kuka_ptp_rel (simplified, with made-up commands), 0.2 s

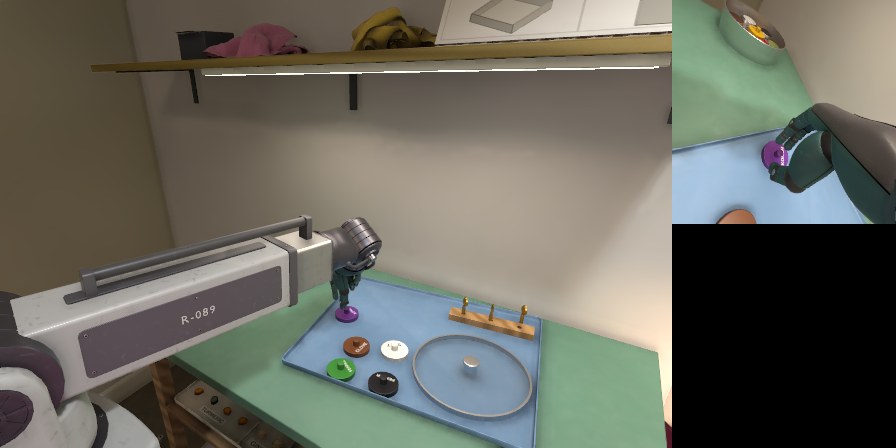R joints 30 86 62 34 -69 -68, 610 -197 77, 1 0 -100, 87 50 1, 27, tips 15 27 122, 24 68 123, 7 69 123, -8 31 78, -18 32 70. Torso joints 654. Base. Camera -137 -440 586, 88 29 -38, 31 -95 -3

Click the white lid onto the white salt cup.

PTP_REL {A1 5.82, A2 -0.57, A3 7.8, A4 1.35, A5 -2.84, A6 -5.40}
GRIP(26.4)
